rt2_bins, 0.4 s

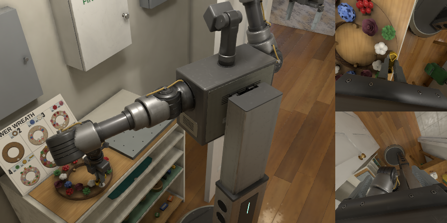R 29 -372 1486, 2 11 -99, -100 -7 -3, 110. L 240 514 913, 0 0 -100, -93 -37 0, 14. Base. Camera -736 764 2031, 67 -42 -62, -55 -83 -3

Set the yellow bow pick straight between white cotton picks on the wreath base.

0 128 128 128 128 128 128 0 128 129 120 128 128 128 255 128 128 128
